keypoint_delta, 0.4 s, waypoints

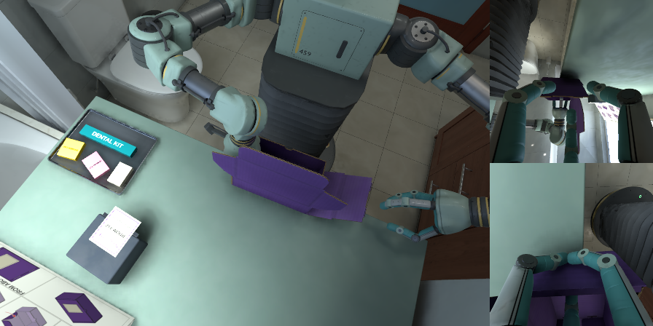R 18 721 313, 0 100 0, 84 0 55, 6, tips 0 -13 141, 7 -3 139, -10 6 140. L 375 652 164, -73 67 17, 13 38 -92, 56, tips 0 36 147, 31 -18 146, -31 -18 147. Base. Camera 745, 4 92 40, 100 -4 0

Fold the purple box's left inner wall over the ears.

R500504500504500504496500499t500514492i482501490m521483483 L496526498500502496499499505t500500500i499500500m500500500 B500500500
